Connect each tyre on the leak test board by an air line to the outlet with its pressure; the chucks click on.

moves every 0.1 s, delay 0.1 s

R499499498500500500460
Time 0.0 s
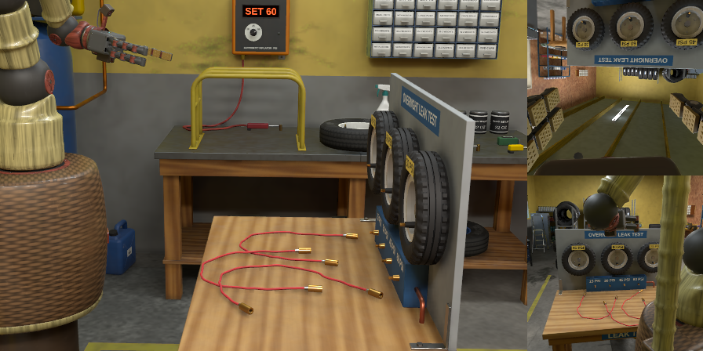C514 R436536700593521469530509595132e367443652

R507503497504503501460
R518511496510508502460
R526516496514512503500
R527518496515512503500
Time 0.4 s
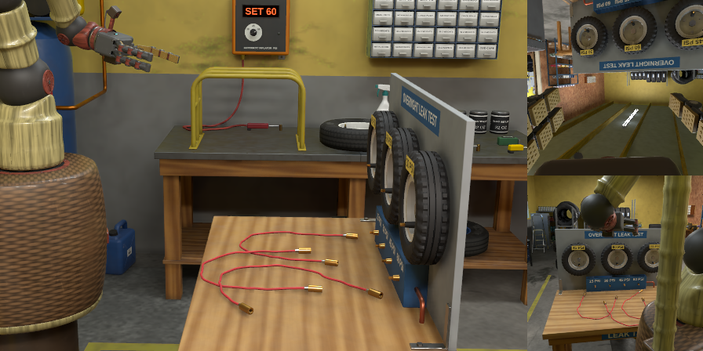C514 R441539699590526464537500593129e368443654

R526518497515512503460
R524517496515512503460
R524516497515512502460
R523517498515512501460
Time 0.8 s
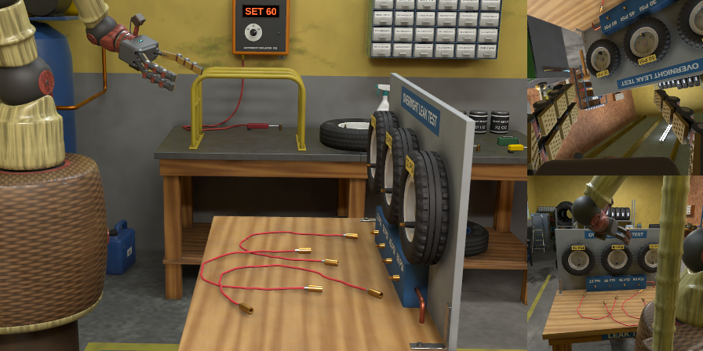C514 R453547699581538455554483582096e371444662

R523517500514513501460
R523516500514513501460
R523515501515513500465
R522515501515513500500
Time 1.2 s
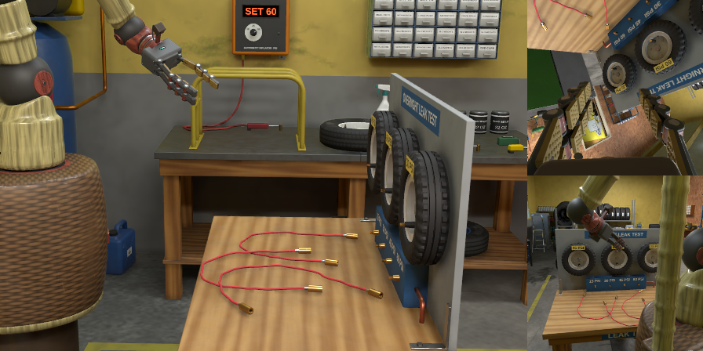C514 R463555699571549449569468565059e377446669

R522515502514513500500
R522515502514513499500
R522515503514513499500
R522515504514513499500
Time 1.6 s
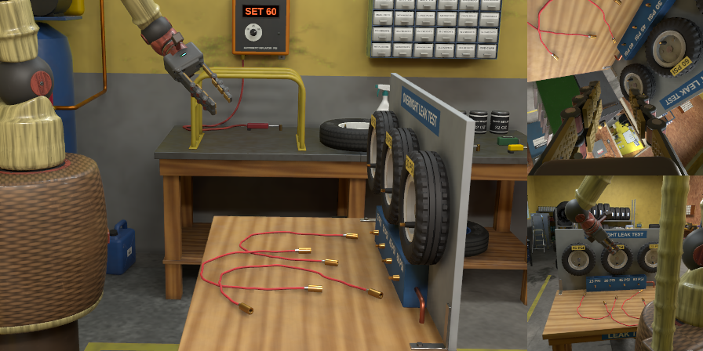C514 R473562700560559447580456541038e384449675

R522514504514514498500
R521513505513514498500
R521513506513514498500
R522513506513514498500
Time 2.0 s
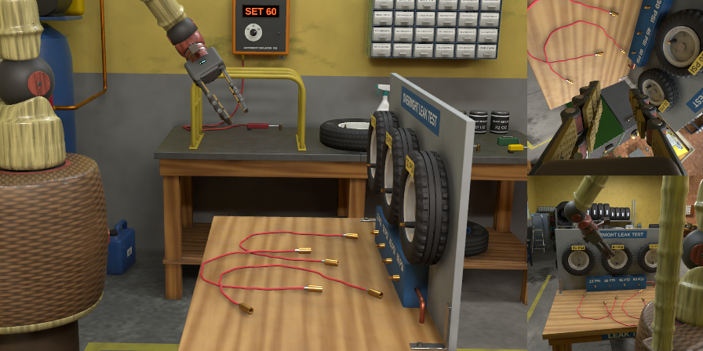C514 R483569702550568447584448514038e393452680

R523513506513514498500
R523512507513514497500
R522512508513514497500
R522512508512514497500
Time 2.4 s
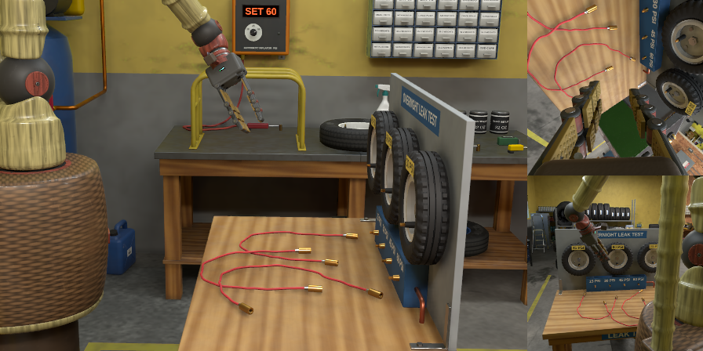C514 R494576706541577451582445482038e404458685

R523511508512514497500
R524511509512515497500
R524511509512515497500
R524511509512515497500
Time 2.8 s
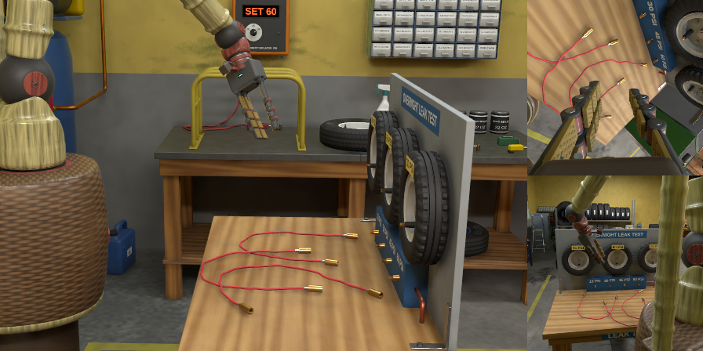C514 R504581710534583455574447458038e411461687

R524510510512515496500
R524510510512515496500
R524510510512515496500
R526509510512515496500
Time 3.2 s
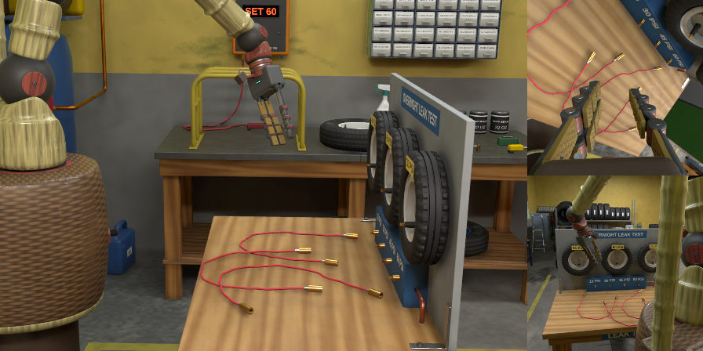C514 R515587715529588463558453434038e421467689

R526509511512515496500
R526508511511515496500
R526508511511515496500
R527508511511515496500
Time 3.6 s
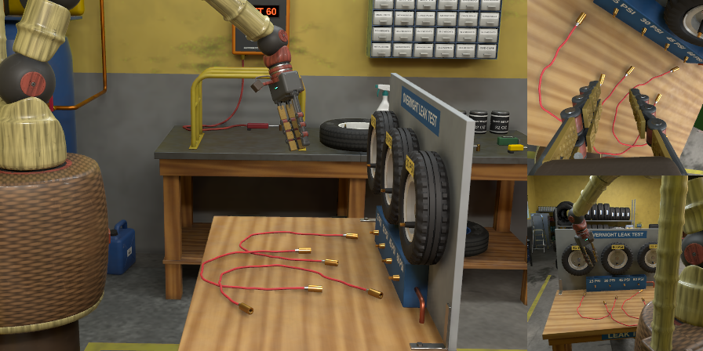C514 R526591720526592471538462416038e429473691

R528508511512515496500
R528508511512515496500
R528507511511515496500
R529506511511516496500
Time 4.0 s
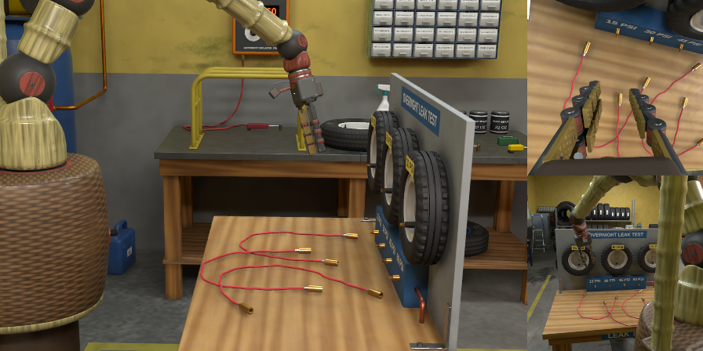C514 R539596725526595480515476404038e438481692

R529506511511516496500
R530506511511515496500
R530506511511515495500
R530505511511516495500
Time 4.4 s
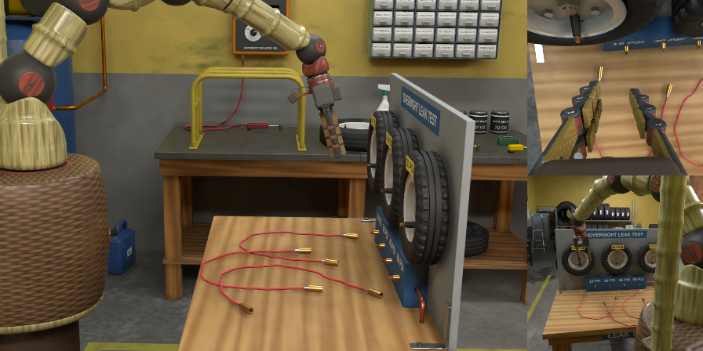C514 R552599730527596488491490401038e446489693

R522503507508512496500
R510500502504505498500
hold
hold
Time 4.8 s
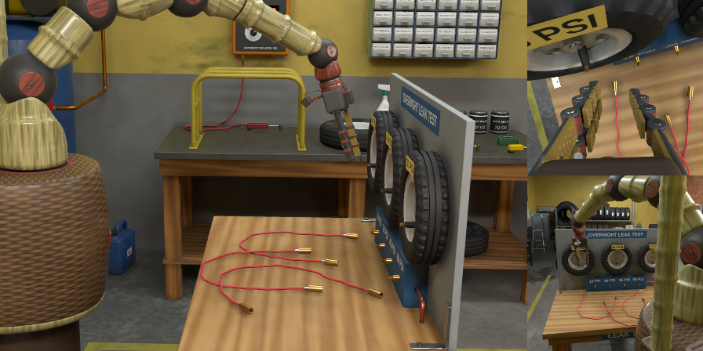C514 R560601733529595493477500403038e451496694

hold
hold
hold
R499498498
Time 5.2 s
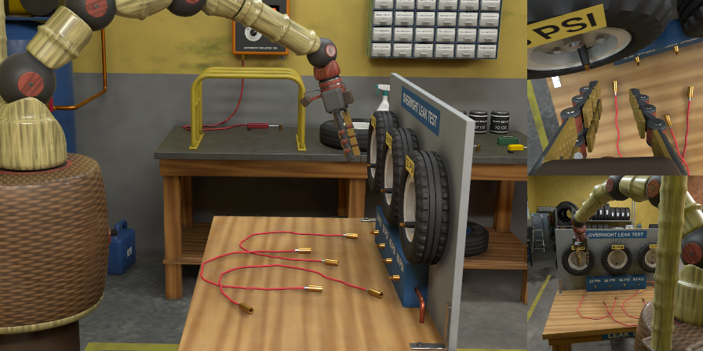C514 R560601733530595493477500403038e451496693

hold
hold
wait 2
R499499498
R499503498e505515502
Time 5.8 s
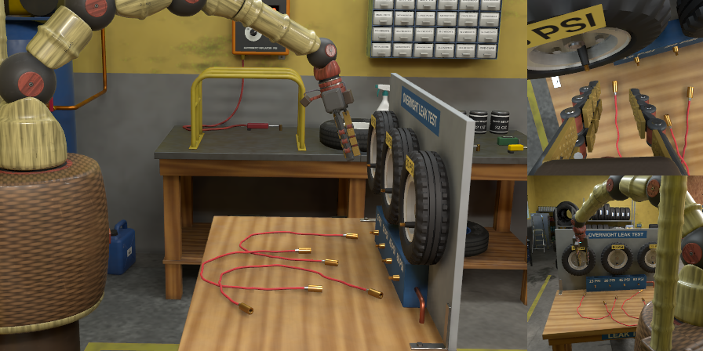C514 R560601733530595493477500403038e451496693

R499510498e505521502
R498517499e504528502
R499519499e504530502
R499524499e505533502
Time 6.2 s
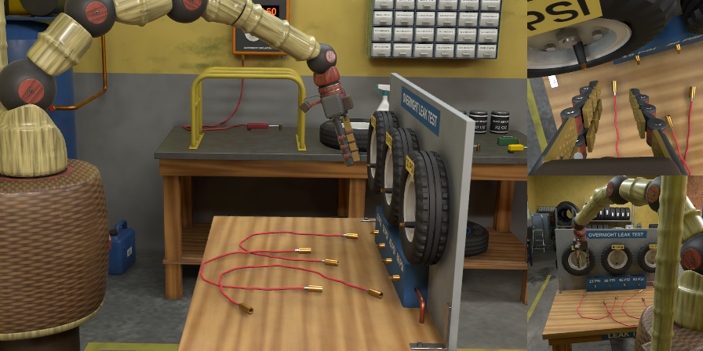C514 R560607733530595493477500403038e451503693

R500526499e506533503
R499523499e505531503
R499522498e505530502
R499518498e504529502
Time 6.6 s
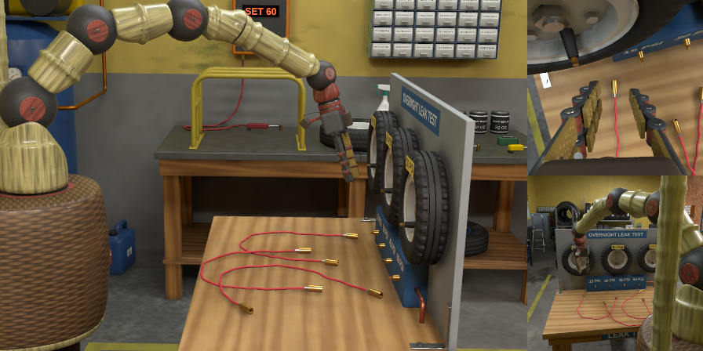C514 R560617733530595493477500403038e451511693

R499520498e505530502
R499519499e504529502
R499520499e505529502
R499518499e505528502
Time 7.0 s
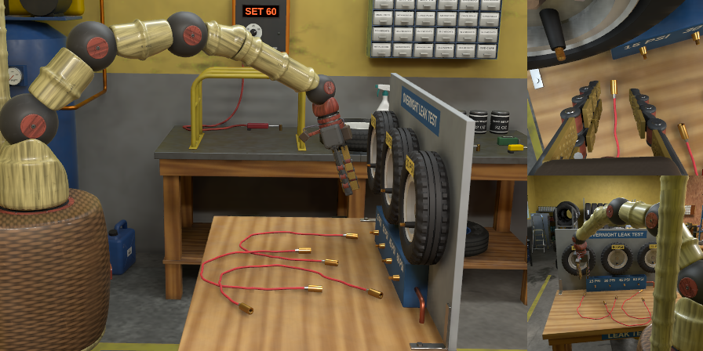C514 R560628733530595493477500403038e451523693

R499519499e505528502
R499518499e505527502
R499517499e505526502
R499516498e504525502
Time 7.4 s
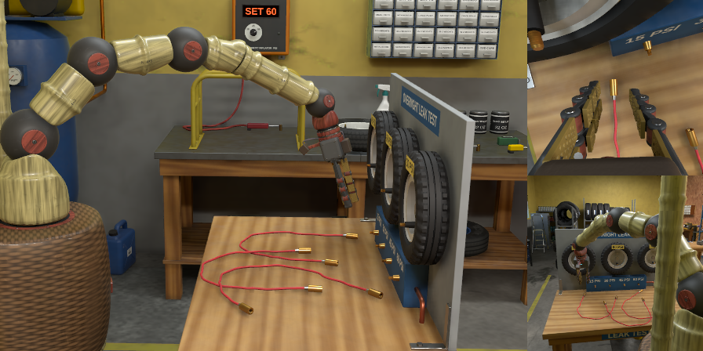C514 R560635733530595493477500403038e451530693

R499516498e504525502
R499515499e504525502
R499515499e504525502
R499513499e504524502
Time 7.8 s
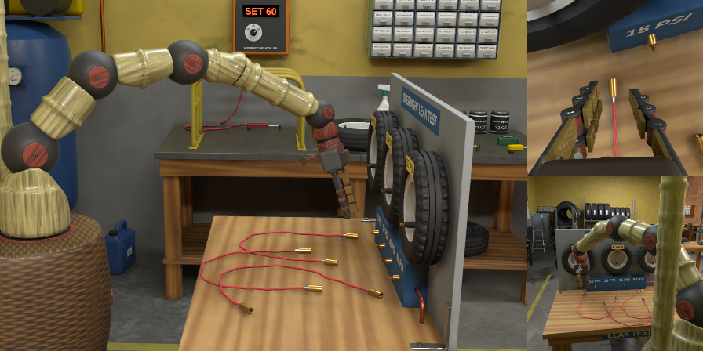C514 R560643733530595493477500403038e451537693

R499508498e503520501
hold
hold
hold
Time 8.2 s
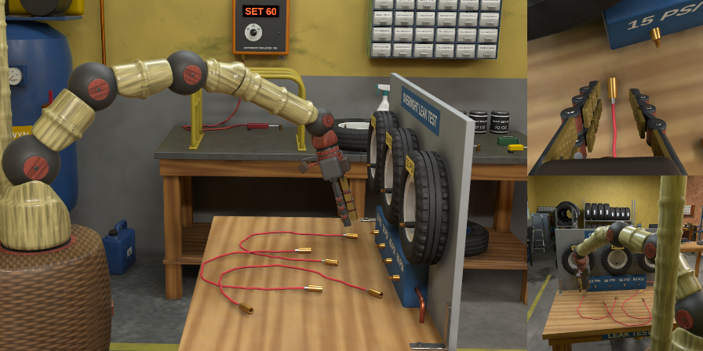C514 R560648732530595493477500403038e451543693

hold
hold
R500499499
R501501499
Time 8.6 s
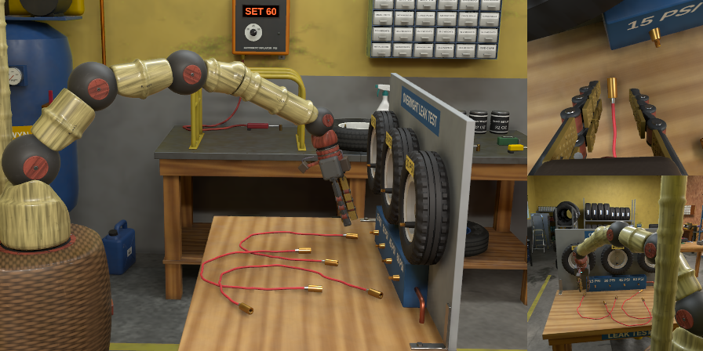C514 R560647733530595493477500403038e451543693

R501503500
R501504500
R501504500
R502504499
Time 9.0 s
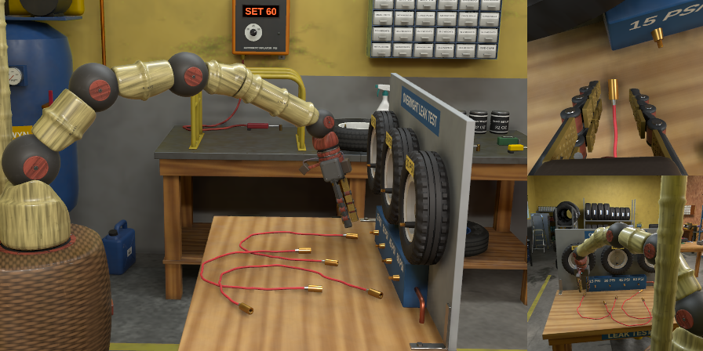C514 R561649733530595493477500403038e452545694

R502503499
R502503499
R501503499
R500504499
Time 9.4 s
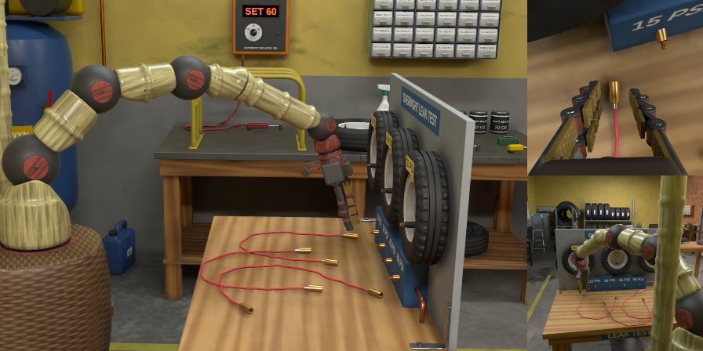C514 R562651733530595493477500403038e453546694

R500504499
R501504499
R501504499
R500504499
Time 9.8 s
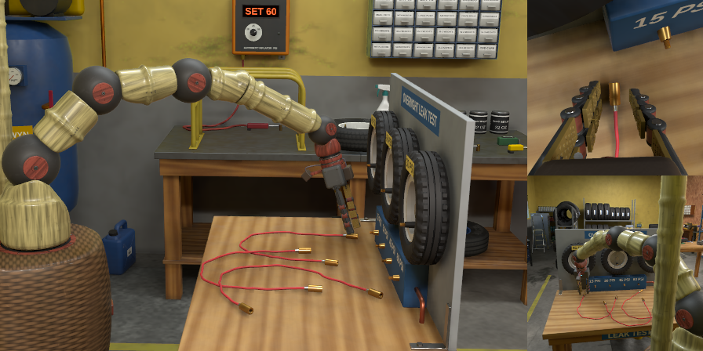C514 R562654733530595493477500403038e453548694

R499503499
R499503499
R500504499
R500505499
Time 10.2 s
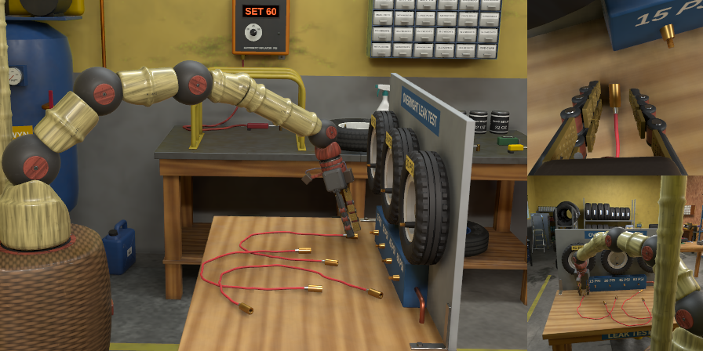C514 R562656733530595493477500403038e454549694

R499505499
R499504499
R499498498
hold
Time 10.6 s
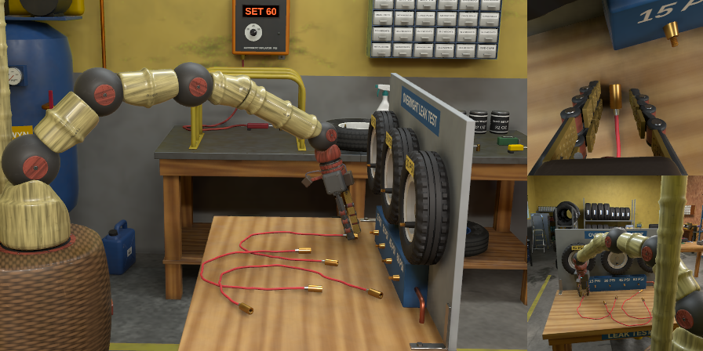C514 R563657733530595493477500403037e454550695

R499498499
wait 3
R499498499500500500462
hold
hold
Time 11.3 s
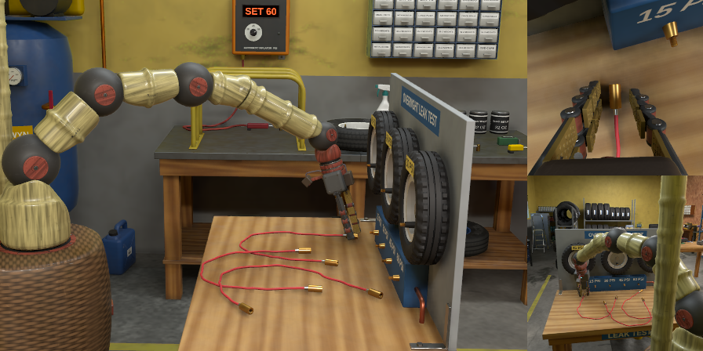C514 R562657733530595493477500403038e454550695

hold
hold
hold
hold
hold
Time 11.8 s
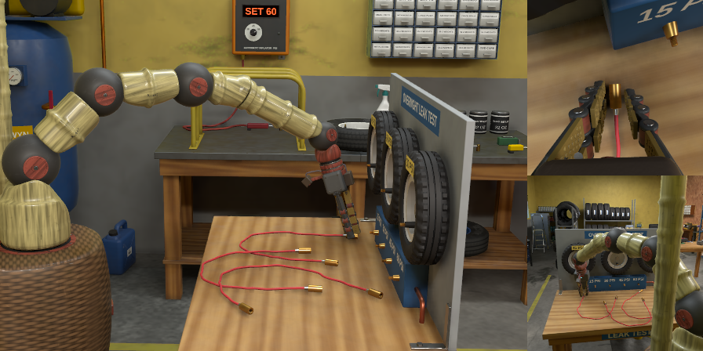C514 R562657733530595493477500403017e454550695

hold
hold
hold
hold
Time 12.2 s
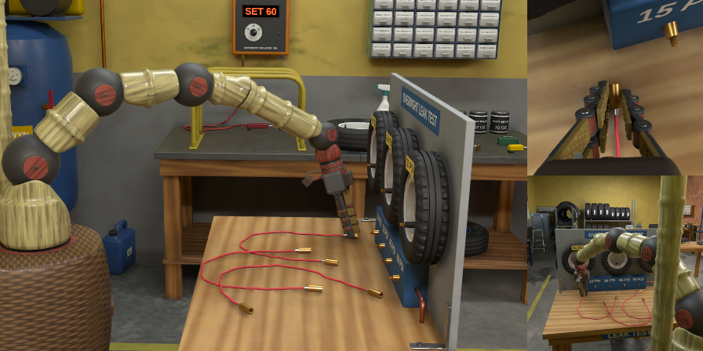C514 R562657733530595493477500403015e454550695

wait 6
R499497499
hold
hold
hold
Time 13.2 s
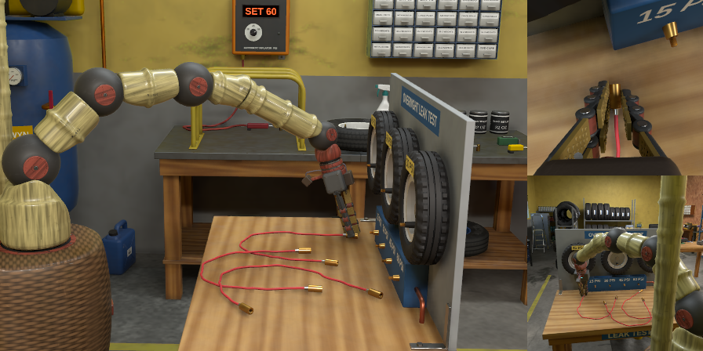C514 R562657733530595493477500403015e454550695

R498486499500500499500
R496473499500499498500
R494459500500497496500
R491455501499495495500
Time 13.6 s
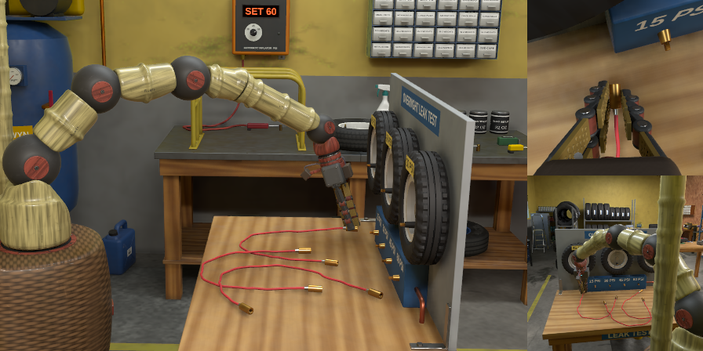C514 R562650733532594493478500402015e452546694

R490451504499494495500
R489451505499494496500
R488453507499494499500
R489453508500494501500
